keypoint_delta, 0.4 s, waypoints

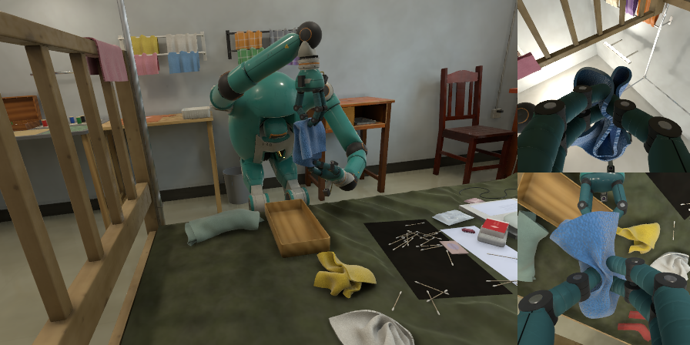R 144 145 878, 0 100 -1, 71 -1 -70, 3, tips 0 -10 145, 12 10 146, -12 10 146. L 162 285 896, -63 -53 -57, 72 -10 -69, 0, tips 0 7 146, 12 -2 147, -12 -3 147. Base. Camera 597, -2 32 95, 100 6 0

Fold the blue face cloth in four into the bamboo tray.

R501465500502500496496500502t500504499i500495498m500496498 L500464500504499497497500503t500470480i500525485m500524486
